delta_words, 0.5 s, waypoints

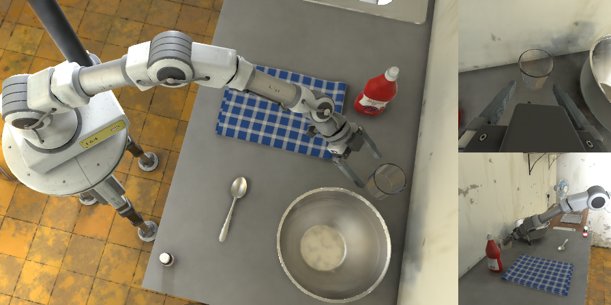R 352 1101 299, 63 65 -42, -55 0 -83, 80. Camera 1174, 0 96 30, 100 0 0

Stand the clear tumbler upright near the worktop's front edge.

R right 48 down 46 near 30 ccw 1 tipright 1
